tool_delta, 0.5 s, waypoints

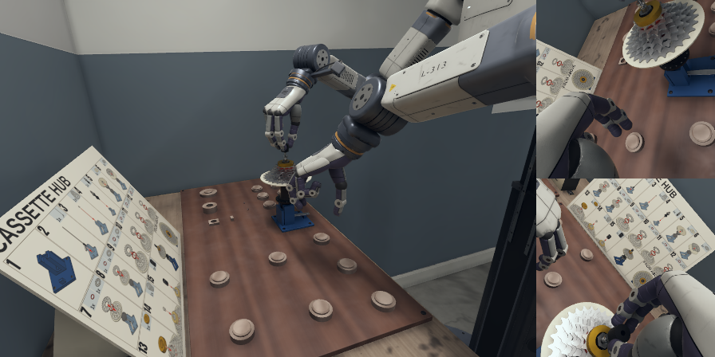R 35 157 681, -1 100 -1, -79 -2 -62, 12, tips 15 32 125, 24 59 126, 6 60 125, -10 42 59, -22 41 54. L 90 247 509, 0 100 0, 85 0 -53, 61, tips 15 -8 124, 24 -85 125, 6 -85 125, -10 -40 66, -21 -39 60. Base. Camera 1210, -2 34 94, 100 5 0

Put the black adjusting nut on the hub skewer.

R500500508500500500488t500507498i499496499m500497499r500500500l500500500 L500500500500500500501t500501500i500500500m500500500r500500499l500500500 B500500500
